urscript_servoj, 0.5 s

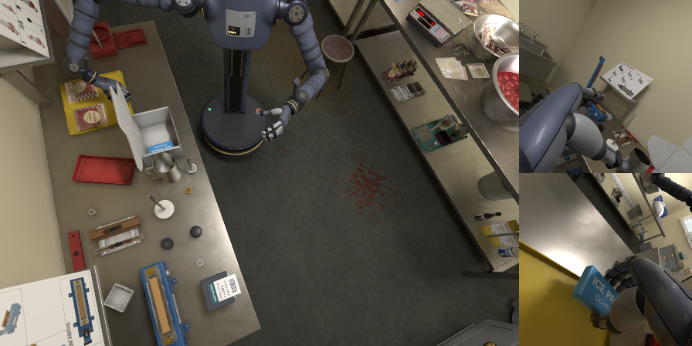R joints 51 96 -91 73 150 -73 -153, 297 -578 912, 28 7 -96, -15 99 3, 51, tips 15 16 124, 21 81 125, 4 83 125, -13 78 121, -28 88 110. L joints 22 35 -22 116 61 -26 56, 560 76 1170, 20 -97 -17, -94 -15 -29, 96, tips 15 12 123, 21 -106 124, 4 -106 125, -13 -107 122, -28 -104 102. Torso joints 774. Base. Camera 1079 -51 2062, -33 12 -94, 4 99 11
servoj([0.8868, 1.6709, -1.5939, 1.2800, 2.6113, -1.2674, -2.6656]) # right
rq_move(119) # right
set_thumb([0.015, 0.016, 0.124]) # right
set_index([0.021, 0.081, 0.125]) # right
set_middle([0.004, 0.083, 0.125]) # right
set_ring([-0.013, 0.078, 0.121]) # right
set_little([-0.028, 0.088, 0.110]) # right
servoj([0.3823, 0.6042, -0.3801, 2.0179, 1.0680, -0.4562, 0.9846]) # left
rq_move(0) # left
set_thumb([0.015, 0.012, 0.123]) # left
set_index([0.021, -0.106, 0.124]) # left
set_middle([0.004, -0.106, 0.125]) # left
set_ring([-0.013, -0.107, 0.122]) # left
set_little([-0.028, -0.104, 0.102]) # left
set_torso([0.774])
set_base([0.000, 0.000, 0.0000])

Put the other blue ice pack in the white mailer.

servoj([0.8141, 1.9820, -1.4783, 1.8938, 2.4582, -0.8859, -2.1064]) # right
rq_move(159) # right
set_thumb([0.016, 0.037, 0.120]) # right
set_index([0.021, 0.067, 0.123]) # right
set_middle([0.004, 0.080, 0.124]) # right
set_ring([-0.013, 0.076, 0.121]) # right
set_little([-0.028, 0.089, 0.110]) # right
servoj([0.3824, 0.6047, -0.3805, 2.0166, 1.0690, -0.4555, 0.9837]) # left
